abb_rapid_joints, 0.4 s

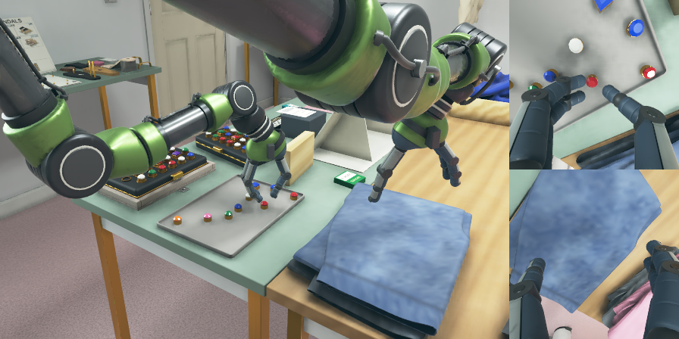R joints -13 58 32 25 -111 38, 723 -22 160, 18 6 -98, 91 -39 15, 126, tips 0 -75 146, 12 74 147, -12 74 147. L joints 10 15 85 21 -66 147, 621 283 45, 0 0 -100, 94 -35 0, 21, tips 0 20 146, 12 -19 147, -12 -19 146. Torso joints 615. Camera 108 -409 503, 52 74 -42, 82 -57 -1
T_ROB_R: MoveAbsJ [-13.4,58.0,31.8,24.6,-110.9,38.1], vmax, fine, tool0;
T_ROB_R: g_MoveTo 126.1;
T_ROB_R: Set_thumb [0.0,-74.8,145.6];
T_ROB_R: Set_index [11.5,73.6,146.7];
T_ROB_R: Set_middle [-11.5,73.6,146.7];
T_ROB_L: MoveAbsJ [10.3,15.1,85.2,20.9,-65.6,146.6], vmax, fine, tool0;
T_ROB_L: g_MoveTo 21.0;
T_ROB_L: Set_thumb [0.0,19.5,145.8];
T_ROB_L: Set_index [11.5,-18.7,146.5];
T_ROB_L: Set_middle [-11.5,-18.5,146.5];
Set_torso [615.4];

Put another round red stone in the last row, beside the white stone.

T_ROB_L: MoveAbsJ [10.3,14.9,81.7,21.6,-62.3,145.1], vmax, fine, tool0;
T_ROB_L: g_MoveTo 8.1;
T_ROB_L: Set_thumb [0.0,11.3,145.8];
T_ROB_L: Set_index [11.5,-12.2,146.6];
T_ROB_L: Set_middle [-11.5,-12.3,146.5];
